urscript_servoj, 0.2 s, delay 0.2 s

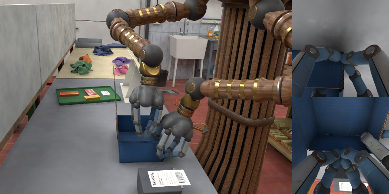R joints 2 81 -102 94 72 -71 -23, 573 238 115, 12 15 -98, -48 87 7, 3, tips 0 -10 181, 11 1 181, 0 12 180, -11 1 181. L joints 77 74 -125 133 38 -63 9, 498 264 29, 32 -13 -94, -44 86 -27, 5, tips 0 13 170, 15 4 171, 1 -11 171, -18 3 172. Torso joints 379. Base. Camera 951 1028 558, -41 -85 -33, -91 42 6
servoj([0.0268, 1.4210, -1.7776, 1.6350, 1.2636, -1.2350, -0.3943]) # right
rq_move(251) # right
set_thumb([0.000, -0.010, 0.181]) # right
set_index([0.011, 0.001, 0.181]) # right
set_middle([0.000, 0.012, 0.180]) # right
set_ring([-0.011, 0.001, 0.181]) # right
servoj([1.3426, 1.2925, -2.1858, 2.3213, 0.6654, -1.1035, 0.1624]) # left
rq_move(248) # left
set_thumb([0.000, 0.013, 0.170]) # left
set_index([0.015, 0.004, 0.171]) # left
set_middle([0.001, -0.011, 0.171]) # left
set_ring([-0.018, 0.003, 0.172]) # left
set_torso([0.379])
set_base([0.000, 0.000, 0.0000])

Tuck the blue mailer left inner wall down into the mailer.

servoj([0.0381, 1.3943, -1.7955, 1.6264, 1.2384, -1.2173, -0.4036]) # right
rq_move(255) # right
set_thumb([0.000, -0.004, 0.177]) # right
set_index([0.003, 0.001, 0.176]) # right
set_middle([0.000, 0.005, 0.176]) # right
set_ring([-0.002, 0.001, 0.176]) # right
servoj([1.3435, 1.2895, -2.1886, 2.3165, 0.6604, -1.0981, 0.1604]) # left
rq_move(255) # left
set_thumb([0.000, 0.007, 0.165]) # left
set_index([-0.007, -0.002, 0.156]) # left
set_middle([0.001, 0.010, 0.155]) # left
set_ring([0.007, -0.002, 0.155]) # left
set_base([0.000, 0.000, 0.0003])
